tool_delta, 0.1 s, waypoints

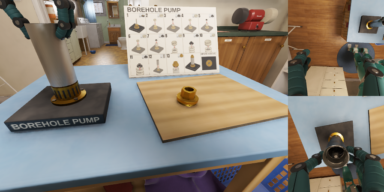R -201 15 285, 0 100 0, 100 0 2, 52, tips 0 -36 146, 12 33 146, -12 33 146. L -536 -285 82, 0 100 0, 99 0 13, 126, tips 0 75 145, 12 -74 147, -12 -74 147. Base. Head -8 31. Camera 207, 0 52 86, 100 0 0

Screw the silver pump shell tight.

R500502500500500499485t500512498i500492499m500491499 L500500500500500500500 B499501499 E501499
